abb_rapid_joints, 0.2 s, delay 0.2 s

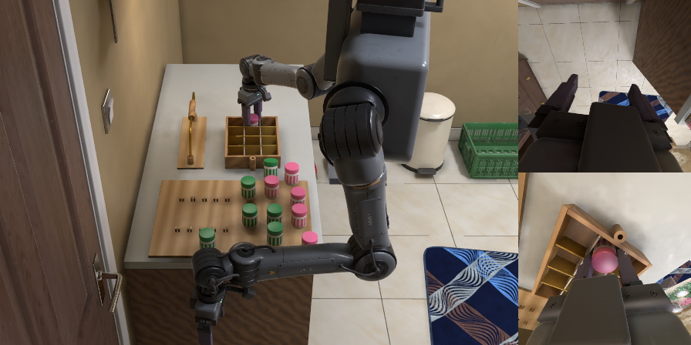R joints 24 22 40 44 1 -76 -14, 432 -634 919, 0 0 -100, -53 -85 0, 45. L joints -17 -5 17 113 7 -95 -24, 310 344 972, 0 0 -100, 0 -100 0, 94. Torso joints 670. Base. Camera -6 1328 2253, 16 -77 -62, -98 -21 1
T_ROB_R: MoveAbsJ [24.5,22.1,39.8,43.8,0.9,-76.3,-13.8], vmax, fine, tool0;
T_ROB_R: g_MoveTo 45.2;
T_ROB_L: MoveAbsJ [-17.4,-4.7,16.7,112.9,6.9,-95.0,-24.2], vmax, fine, tool0;
T_ROB_L: g_MoveTo 94.0;
Set_torso [669.8];
Set_base [0.0,0.0,0.0];

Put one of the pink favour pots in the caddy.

T_ROB_R: MoveAbsJ [24.5,22.2,39.7,43.5,0.9,-76.1,-13.8], vmax, fine, tool0;
T_ROB_R: g_MoveTo 56.2;
